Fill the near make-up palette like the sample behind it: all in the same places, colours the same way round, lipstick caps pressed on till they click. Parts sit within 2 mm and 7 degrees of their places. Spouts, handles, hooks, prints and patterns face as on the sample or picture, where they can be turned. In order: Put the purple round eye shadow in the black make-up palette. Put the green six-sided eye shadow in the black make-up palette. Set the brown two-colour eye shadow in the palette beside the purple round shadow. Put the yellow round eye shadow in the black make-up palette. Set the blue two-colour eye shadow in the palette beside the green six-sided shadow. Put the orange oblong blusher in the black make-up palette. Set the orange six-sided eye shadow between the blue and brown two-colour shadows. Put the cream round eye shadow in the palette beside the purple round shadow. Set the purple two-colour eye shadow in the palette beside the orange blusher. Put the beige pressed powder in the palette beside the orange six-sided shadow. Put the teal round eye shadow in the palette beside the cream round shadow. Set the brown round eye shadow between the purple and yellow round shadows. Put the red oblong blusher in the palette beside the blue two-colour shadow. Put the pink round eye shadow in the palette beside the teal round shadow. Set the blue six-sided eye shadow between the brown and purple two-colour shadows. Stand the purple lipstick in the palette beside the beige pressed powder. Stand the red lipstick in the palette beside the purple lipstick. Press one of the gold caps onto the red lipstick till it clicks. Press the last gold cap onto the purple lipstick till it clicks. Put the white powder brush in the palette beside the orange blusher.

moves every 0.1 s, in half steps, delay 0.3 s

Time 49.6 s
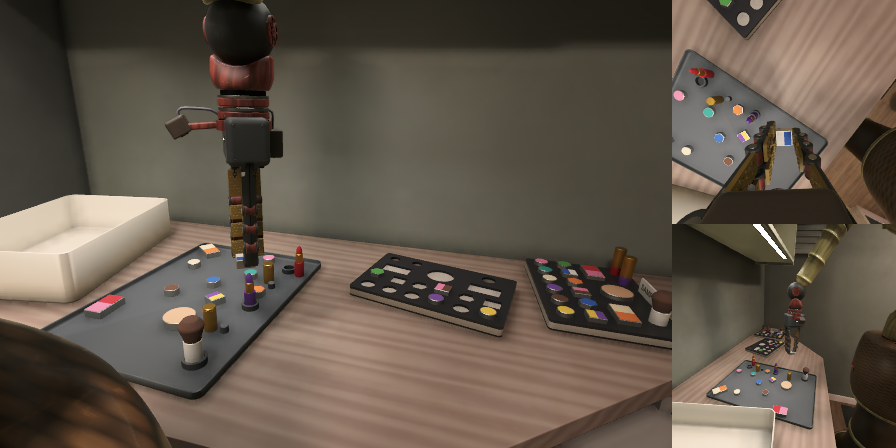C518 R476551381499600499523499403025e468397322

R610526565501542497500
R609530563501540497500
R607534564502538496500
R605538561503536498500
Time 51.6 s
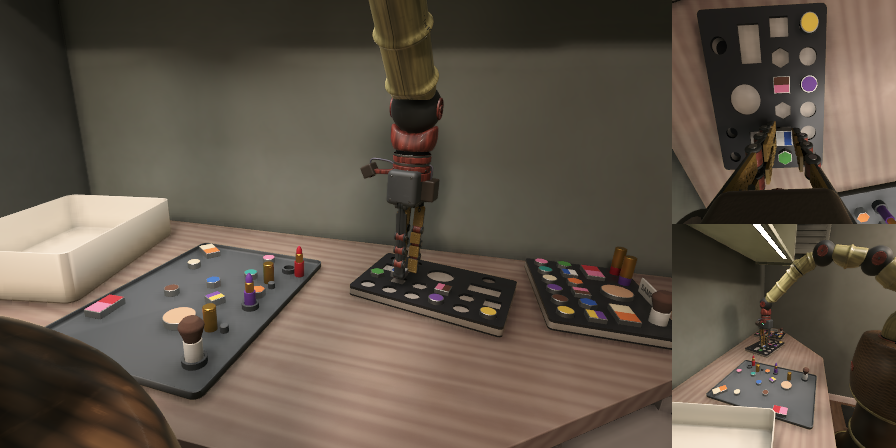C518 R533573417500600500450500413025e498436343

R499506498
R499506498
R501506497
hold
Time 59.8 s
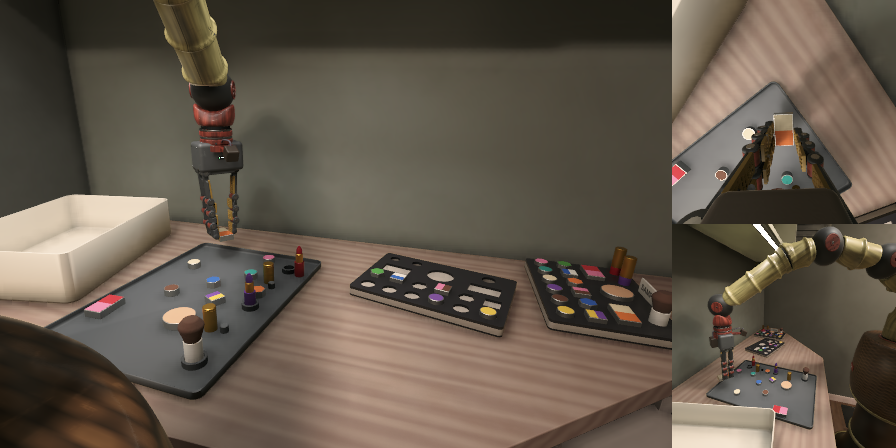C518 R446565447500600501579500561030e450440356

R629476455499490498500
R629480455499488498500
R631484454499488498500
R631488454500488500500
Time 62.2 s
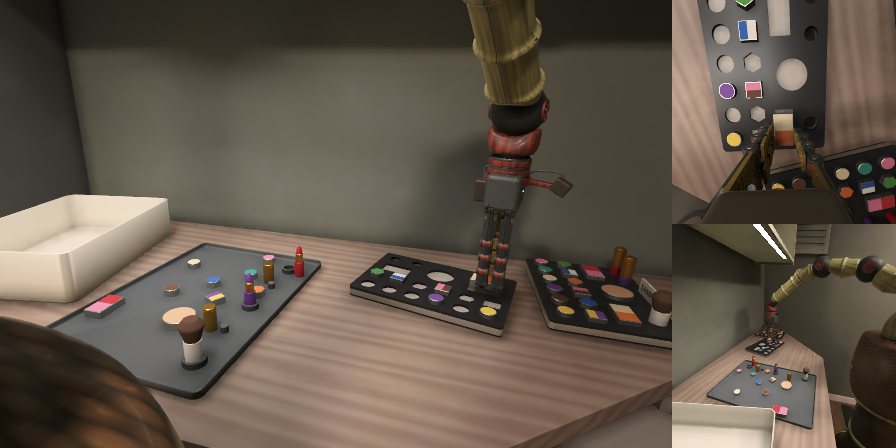C518 R571572409499600500550500587030e517446336

hold
R496498498
R496500498
R494504499
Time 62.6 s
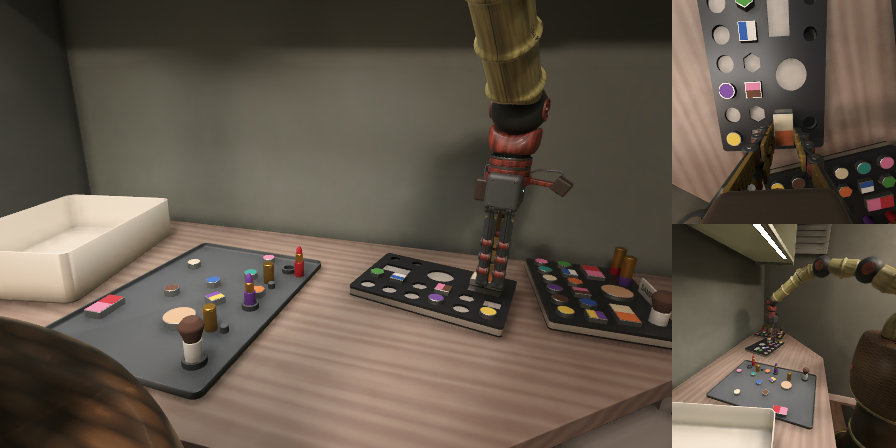C518 R571572409499600500550500587030e518446337

R496508501
R496508501
R497506499
R496506498
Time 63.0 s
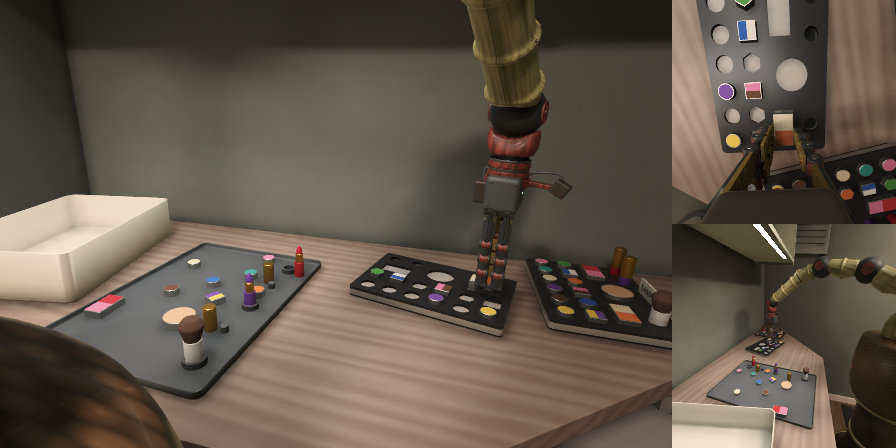C518 R570574409499600500550501587030e517447337

R498506497
R498504497
hold
hold
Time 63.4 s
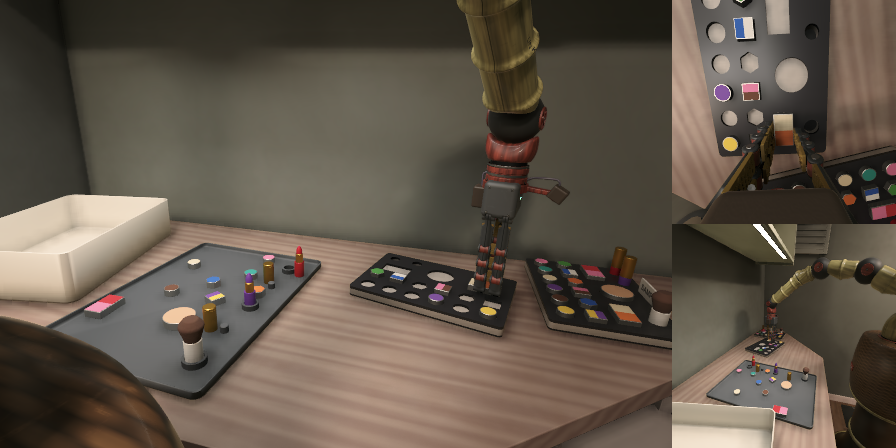C518 R570576409499600500550501587030e518449337

R496498498500500500510
R496498498500500500504
hold
hold
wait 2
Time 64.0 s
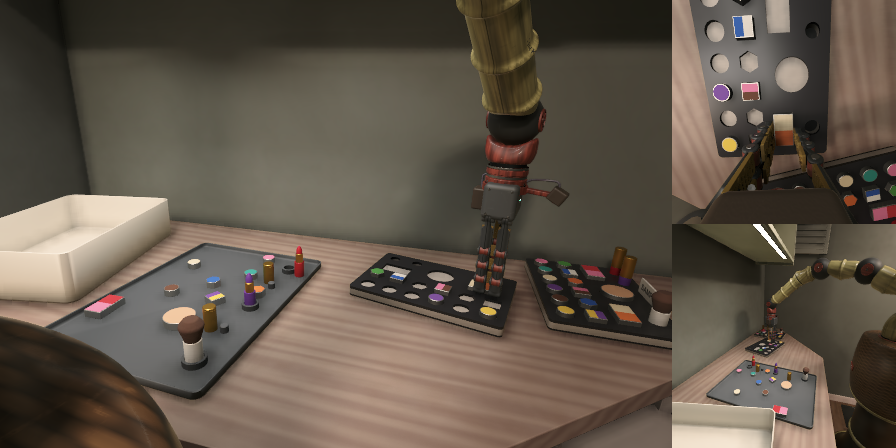C518 R570576409500600500550500587030e518449338

hold
hold
hold
hold
hold
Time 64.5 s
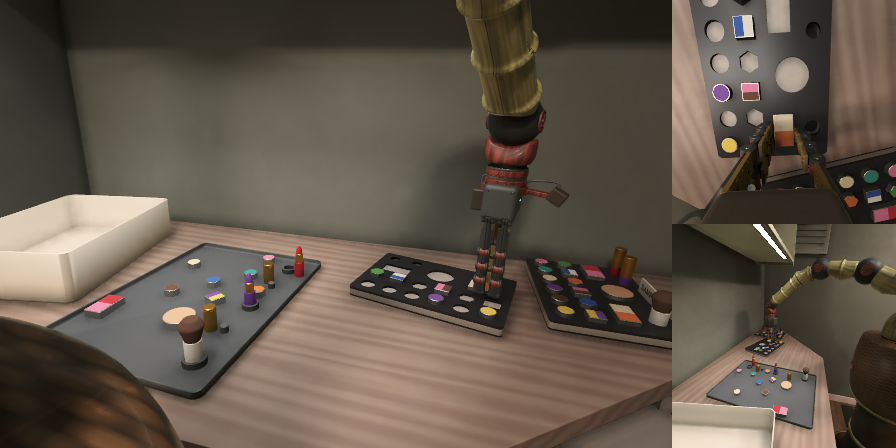C518 R570576409499600500550500587034e518449338

R496498501
R493498500
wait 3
R496482498
R490470500
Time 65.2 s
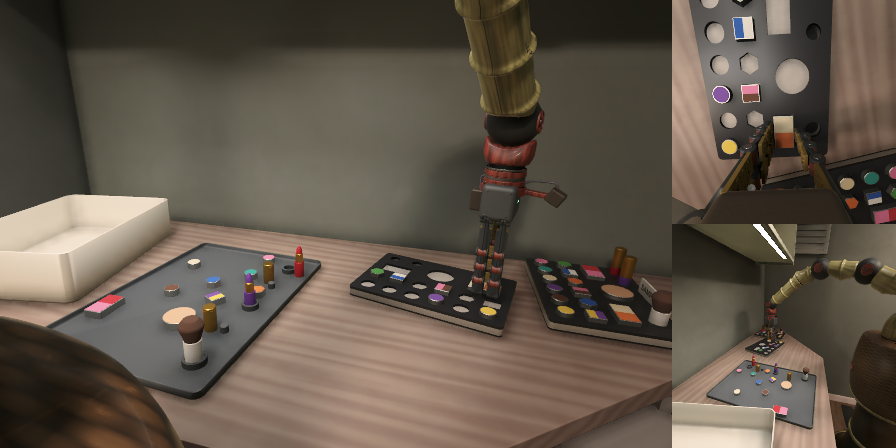C518 R570576409499600500550500587034e517449338

R466464499502510499500
R434468496500522500503
R407472496500532500503
R390476498500536500503
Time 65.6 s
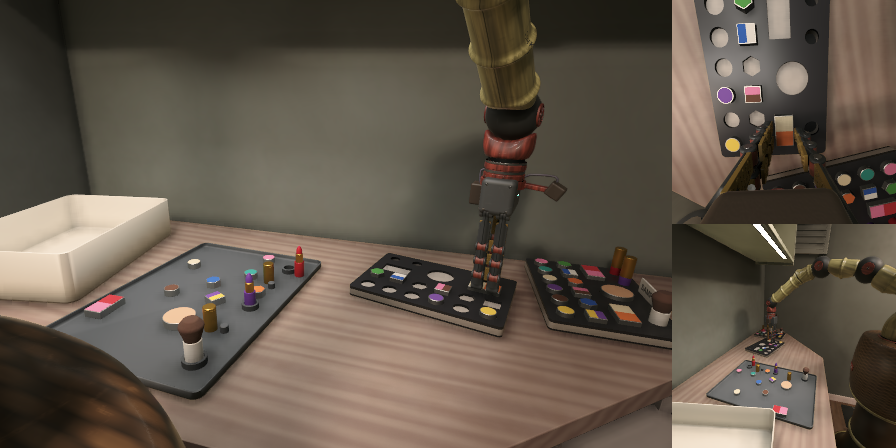C518 R567572409499600500552500585034e516444337

R378482499500540500503
R372484498498544501503
R370488497498548501500
R368490496499550503500
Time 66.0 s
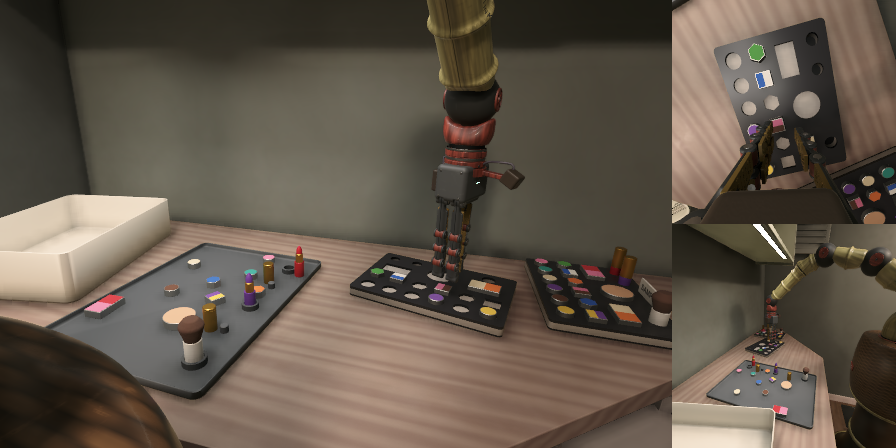C518 R546568409500600501572499570036e504431337

R368494496499550503500
R370494495501550502500
R370498497501550502500
R370500495499550503500
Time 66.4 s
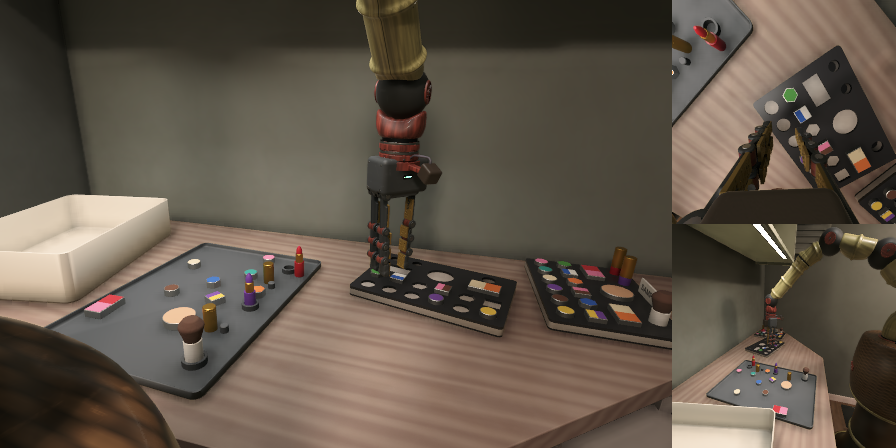C518 R519567408500600500591500541037e490423338

R371504496499550503500
R374508497499548503500
R386512496499544503500
R400514496499538503500
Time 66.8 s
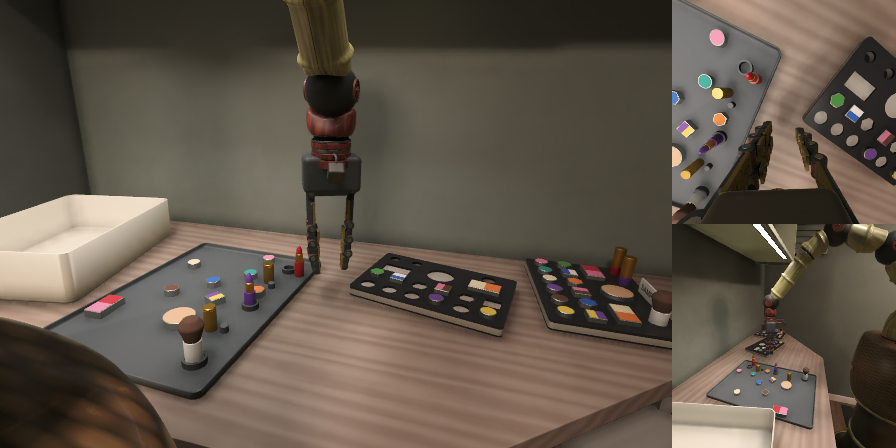C518 R492567407500600500600500506037e475418340

R424516496501534502500
R444518497501528502500
R469518497501516502500
R486514497
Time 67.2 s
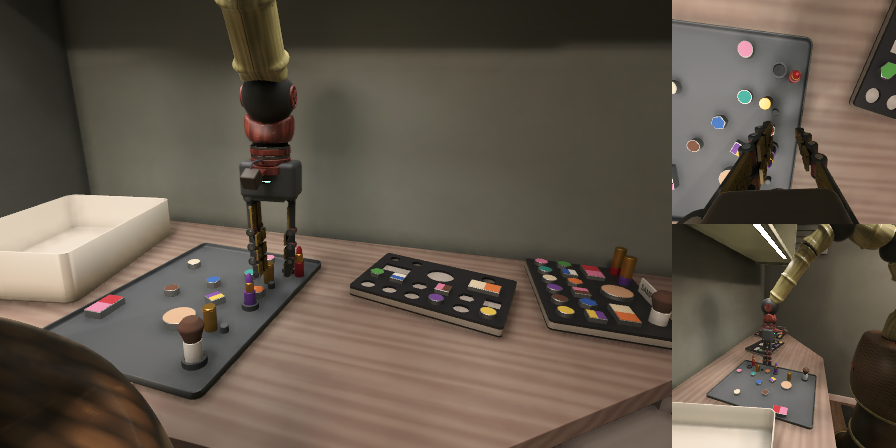C518 R471571407500600500597500477037e464419341

Re499512520
hold
R501496497500500500500
R501496497
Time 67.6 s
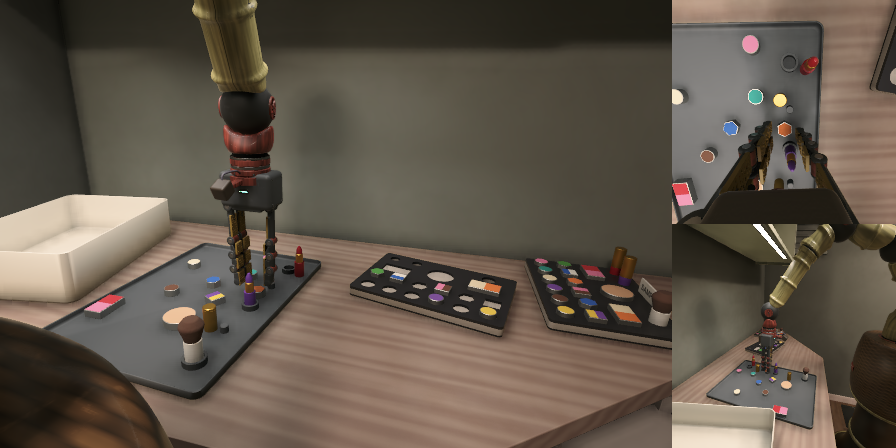C518 R466574406500600500596500470037e461420343

hold
hold
hold
R503496498
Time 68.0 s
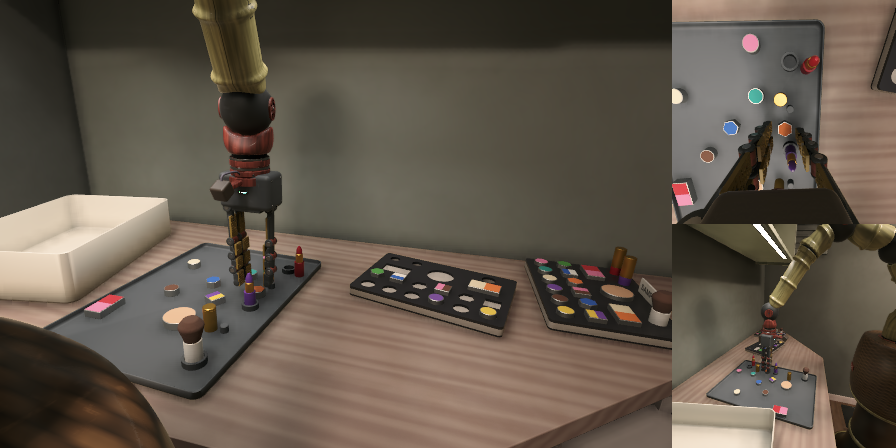C518 R466574406500600500596500470037e461420343

R505496497
hold
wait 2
R502508499
R502518499
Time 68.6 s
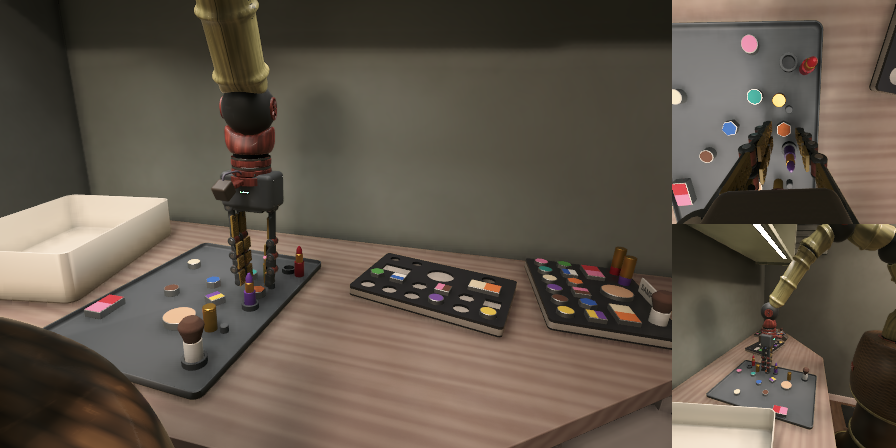C518 R467574406500600500596500470037e462420343

R502520496
R502514499500500500480
R502506499
R501502497
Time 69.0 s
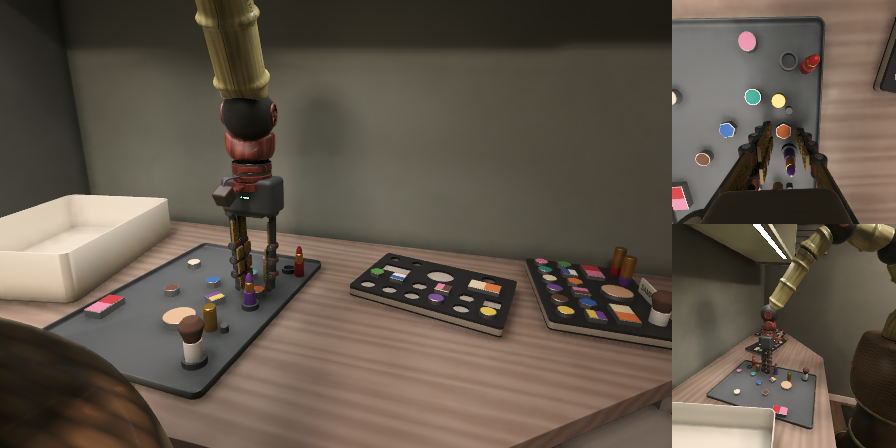C518 R467578406500600500596500470037e462423345

hold
hold
hold
hold
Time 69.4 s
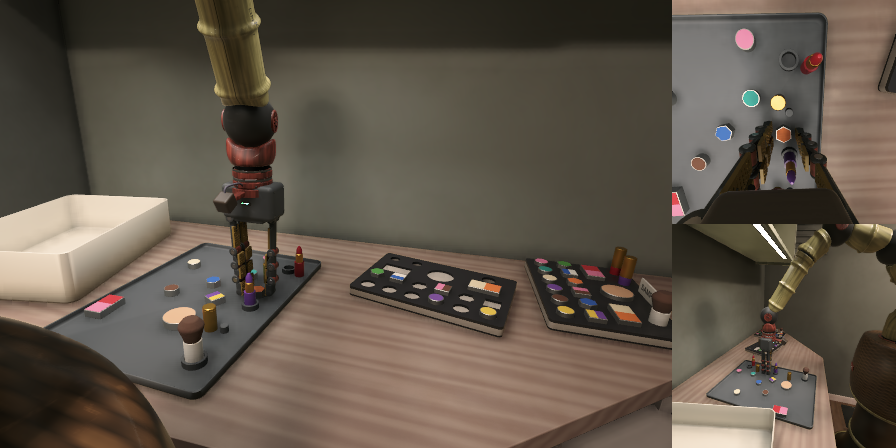C518 R467579407500600500596500470030e462424345

R506486498
R513474498501498502492
R536464499501486502500
R560464500500472500500
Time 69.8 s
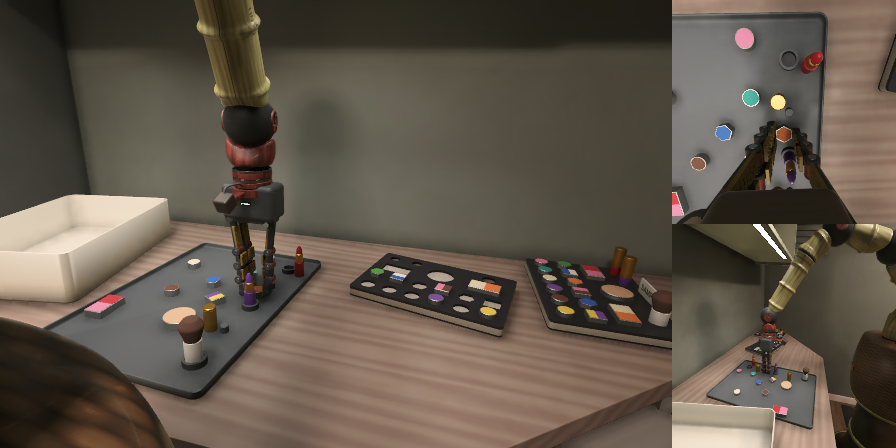C518 R467579406500600500596500470024e462423345

R587466503500458500500
R603472505500450500500
R615476506499442498500
R620478505499438498500
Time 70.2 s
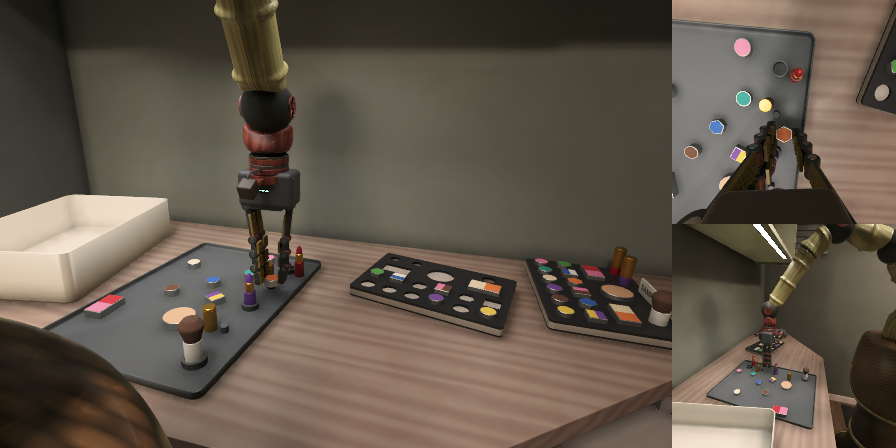C518 R478572407499600500599501488024e468420342

R624480507501436497500
R625484506502434499500
R626492503502434499500
R624494504502436499500
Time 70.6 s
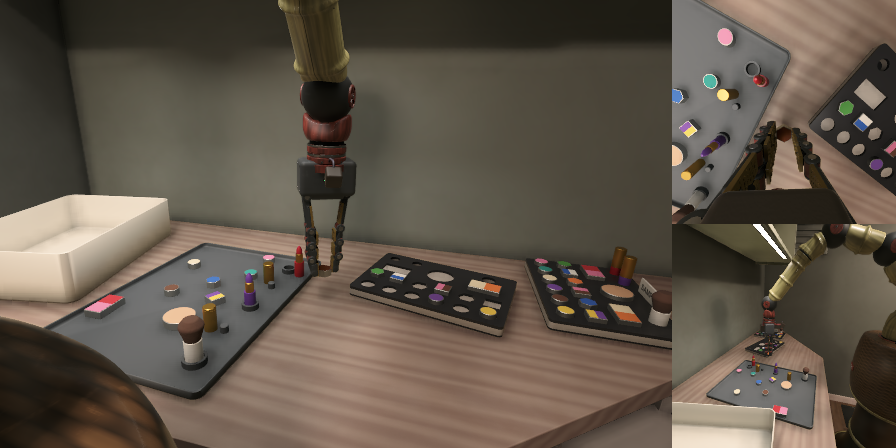C518 R502568410499600500595501531024e482421341

R613502505501440497500
R598506505501444497500
R574514502501452497500
R553516500502462499500
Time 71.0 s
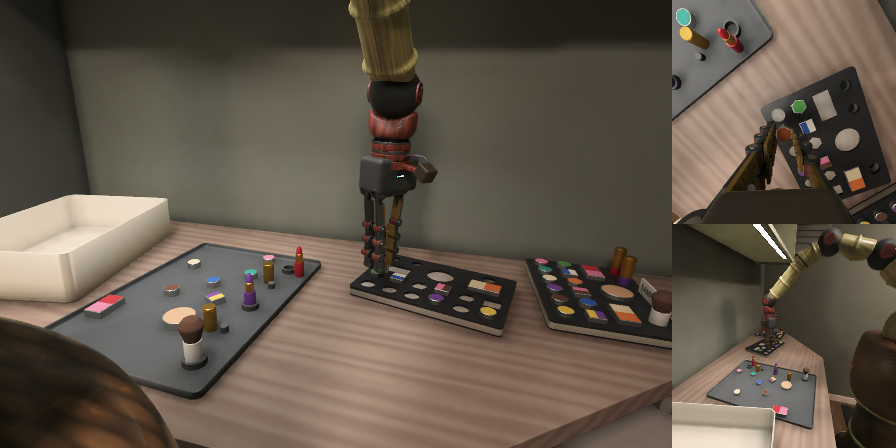C518 R528567412499600500572501569024e495428340

R529516500502478499500
R512512499
R502506499501498497500
hold
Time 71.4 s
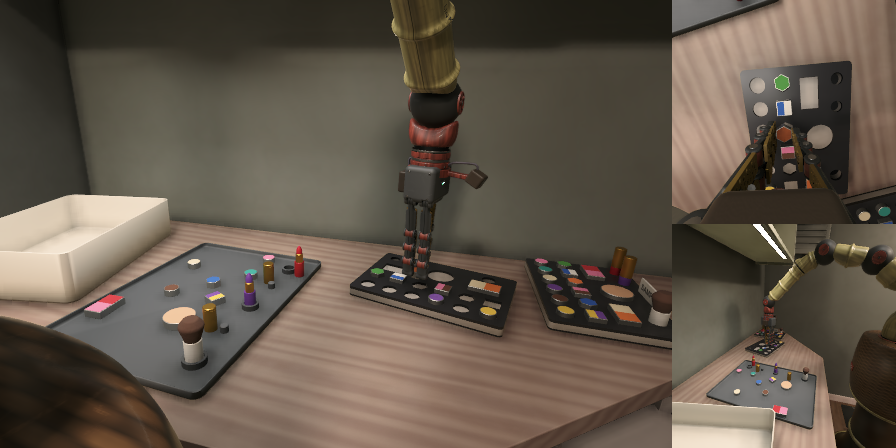C518 R540571412499600500551501586024e502434340

hold
hold
hold
hold
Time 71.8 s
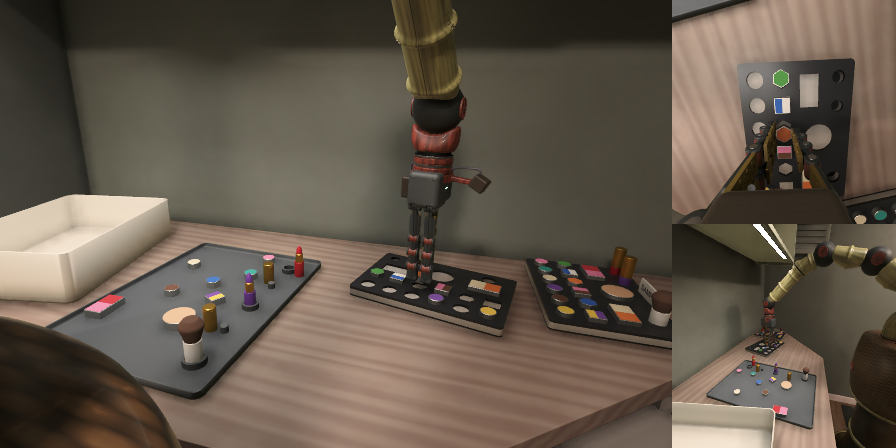C518 R541572412500600500550500587024e502435341

R497498499
hold
R496496498
hold
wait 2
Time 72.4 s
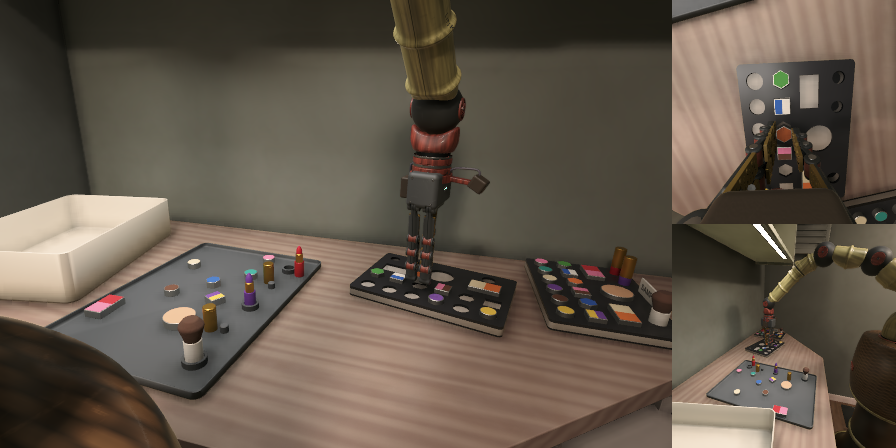C518 R540573413500600500550500587024e502435341

R499500498
R499504498
R501508497
R501508497
R501506497
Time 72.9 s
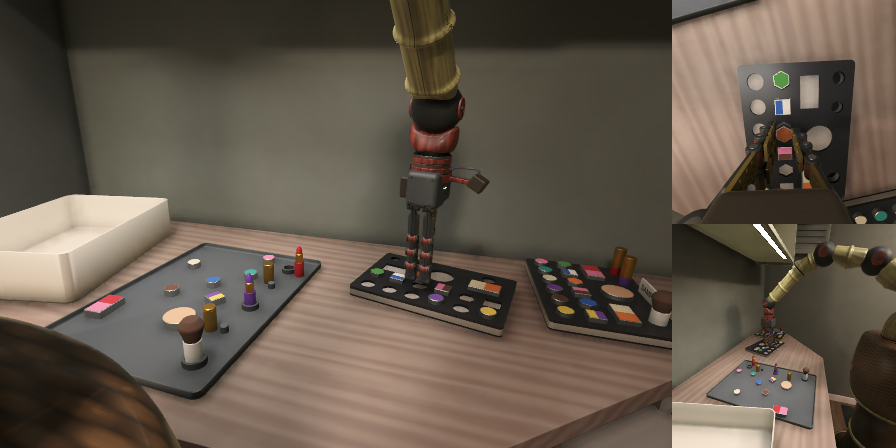C518 R540573413500600500550500587024e502436341

R499506498
R499506498
hold
hold
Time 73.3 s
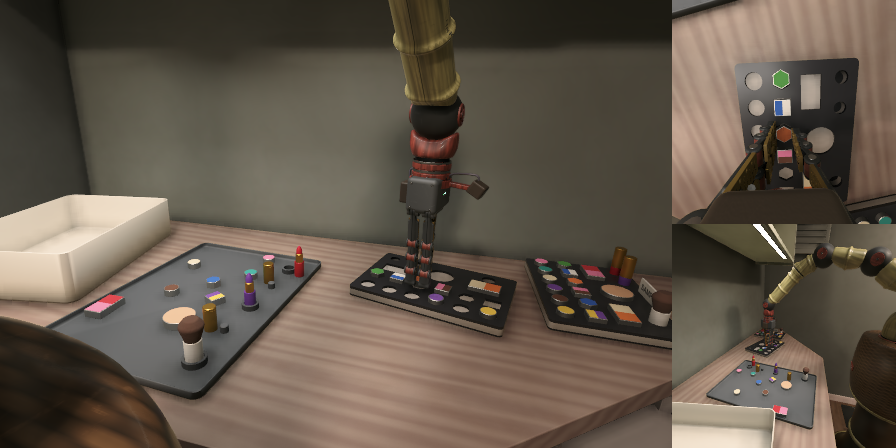C518 R540575413500600500550500587024e502437341

R498498497500500500510
R498498497500500500504
hold
hold
hold
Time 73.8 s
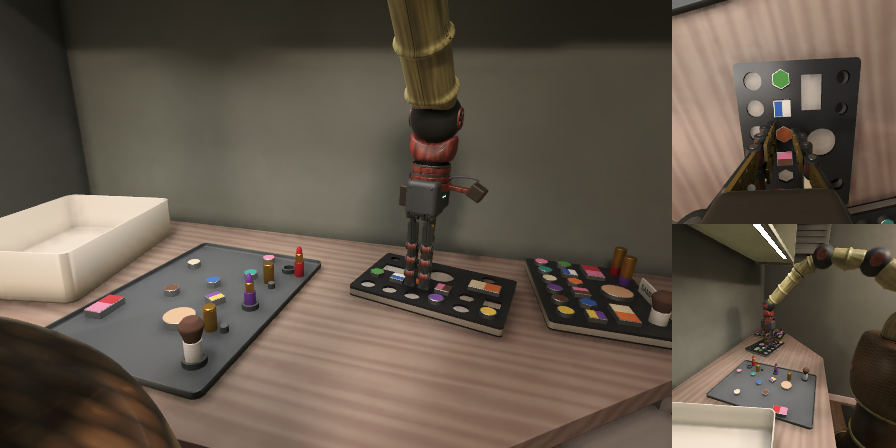C518 R540576413500600500550500587024e502438342

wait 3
R499482498
R494468499
R476452504500506500500
R450450508500512500509
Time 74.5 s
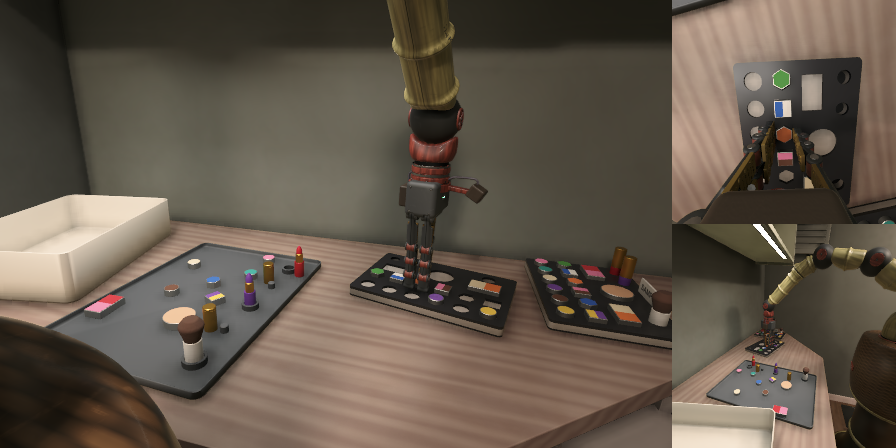C518 R540576413500600500550500587028e502437342

R421452516500516500500
R399458519500518500500
R382466526500520500500
R374474526498522501500
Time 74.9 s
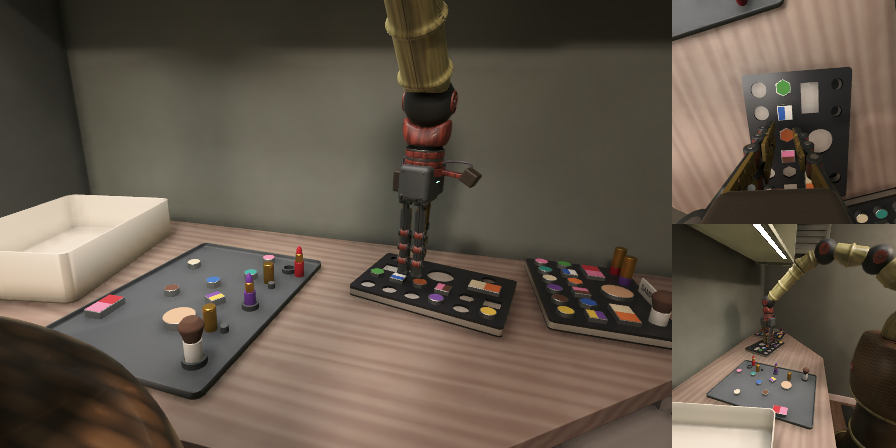C518 R533568414500600500554500584028e496429341

R371482523499524503500
R372484525499526503500
R372488525501526502500
R372492525501526502500
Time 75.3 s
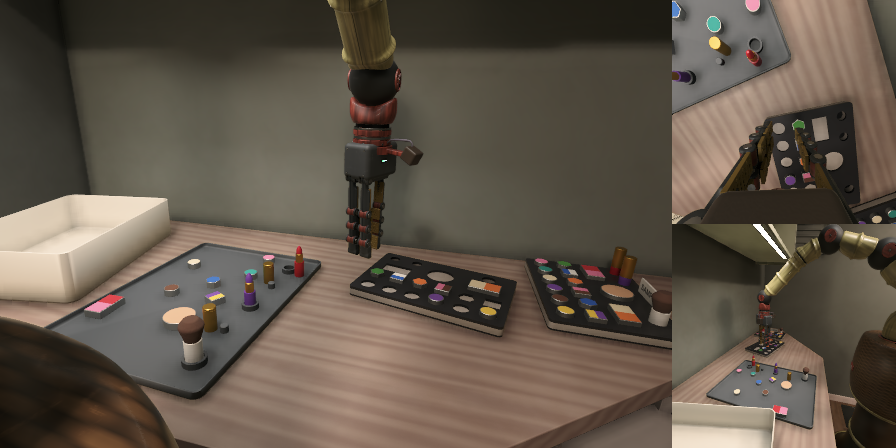C518 R509562419500600500566500575037e482423343

R371496523501526502500
R372498525499526503500
R372504525499526503500
R373510527501526502500
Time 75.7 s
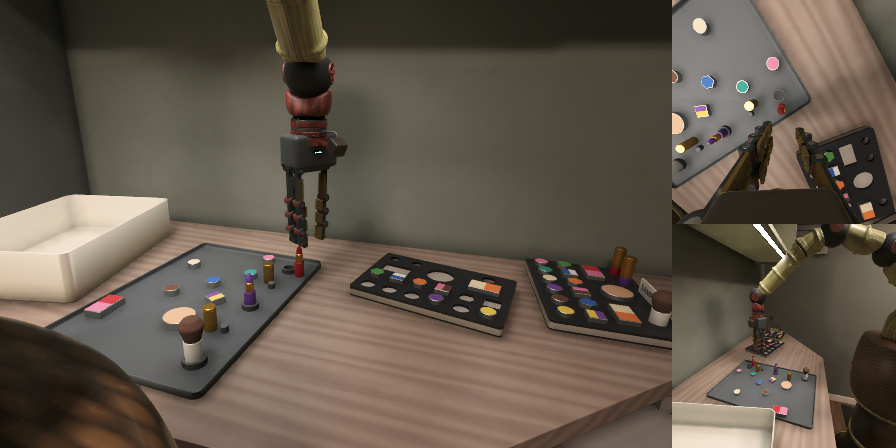C518 R482560424500600500579500561037e467422345

R373514527501524502500
R376518525501524502500
R390526520501522502500
R408532517501520502500
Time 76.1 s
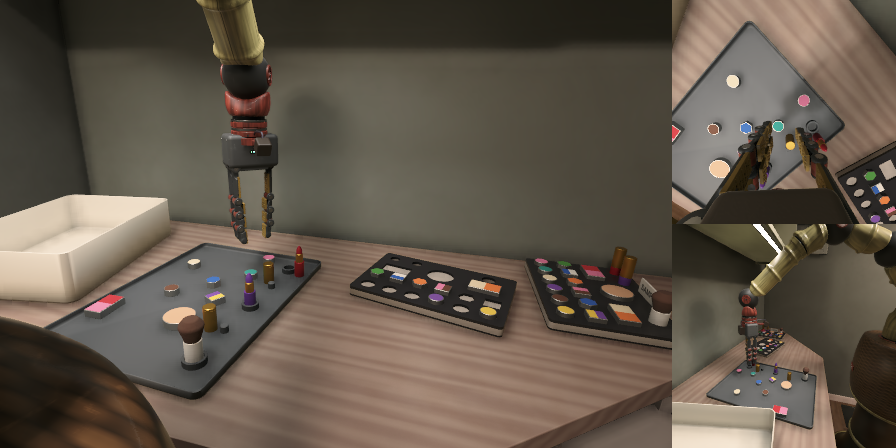C518 R455562430500600500589500545037e453426349

R433534512501516502500
R457534508501514502500
R480526502
R493518500
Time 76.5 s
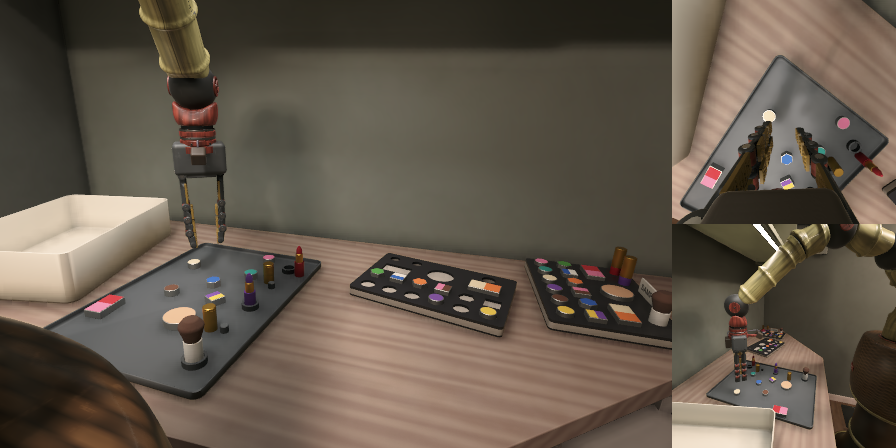C518 R433568434500600499595500531037e442434352

R499506498
hold
hold
hold
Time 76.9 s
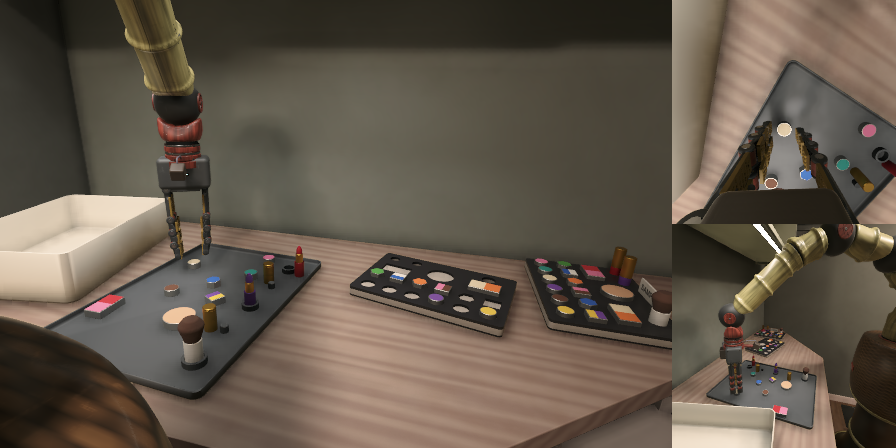C518 R428574435500600500597500526037e440438354

hold
R502496496
R504496495
hold
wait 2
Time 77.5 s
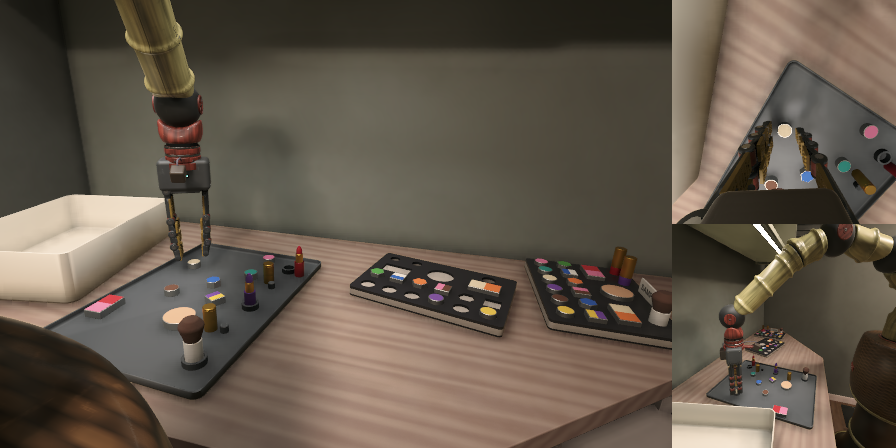C518 R428574435500600500596500526037e440438354

R501506497
R501516497
R502520496
R501514497500500500479
R501506497
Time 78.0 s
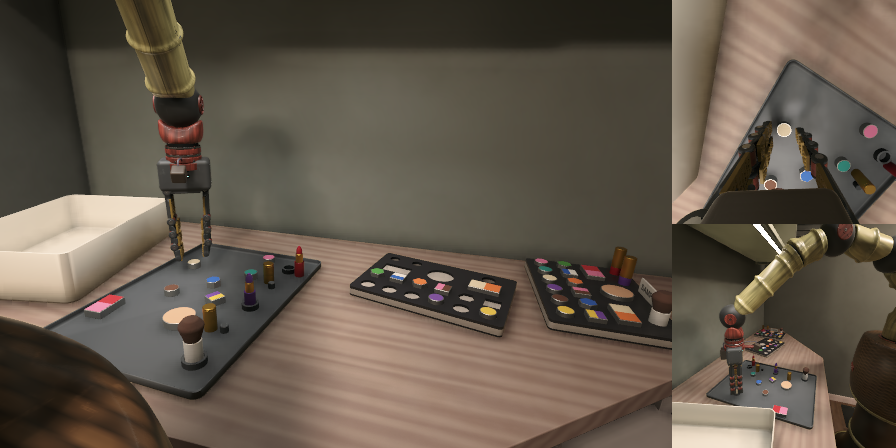C518 R428576435500600500596500526037e440439354

R501500497
Re500508510
R502496496
hold
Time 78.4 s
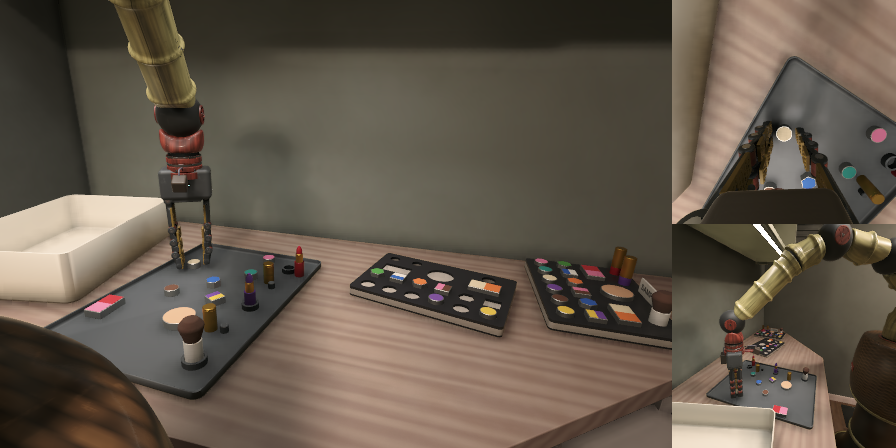C518 R428579435500600500596500526037e440441355

hold
hold
hold
hold
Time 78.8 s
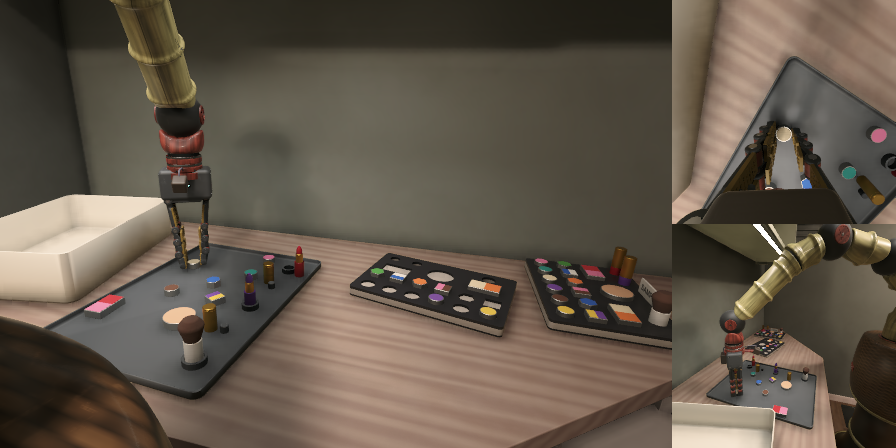C518 R428579435500600500596500526024e440441355

R501482497
R504468495
R519448492
R539440486
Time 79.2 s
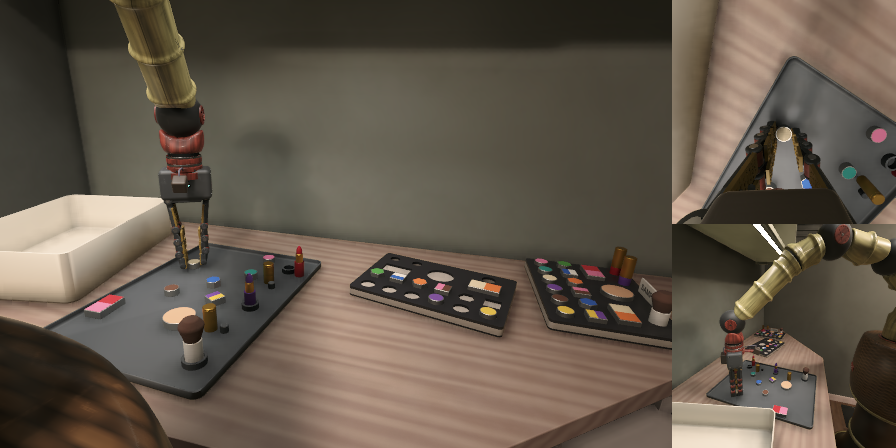C518 R428579435500600500596500526024e440440355

R567440478
R594452467
R612462462
R621468461
